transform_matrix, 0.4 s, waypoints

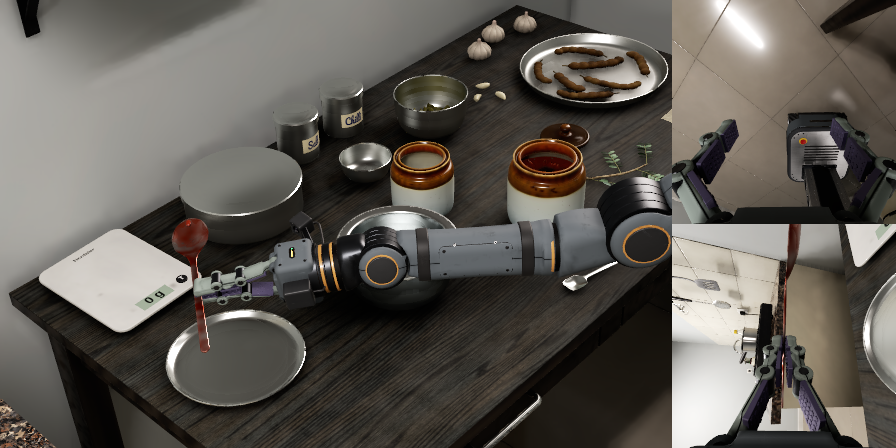R 878 -211 939, 99 3 -14, -13 -16 -98, 2. L 531 217 680, 0 0 -100, 0 -100 0, 106. Camera 648 910 1846, 4 -81 -59, -100 0 -7
right matrix: 0.048 -0.133 0.990 0.878 -0.987 -0.158 0.027 -0.211 0.153 -0.978 -0.139 0.939; gripper: 0.002
left matrix: 1.000 0.001 -0.003 0.531 0.001 -1.000 0.001 0.217 -0.003 -0.001 -1.000 0.680; gripper: 0.106

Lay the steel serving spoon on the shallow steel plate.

right matrix: 0.048 -0.132 0.990 0.878 -0.987 -0.160 0.026 -0.211 0.155 -0.978 -0.138 0.895; gripper: 0.000
left matrix: 1.000 0.001 -0.001 0.531 0.001 -1.000 0.001 0.217 -0.001 -0.001 -1.000 0.635
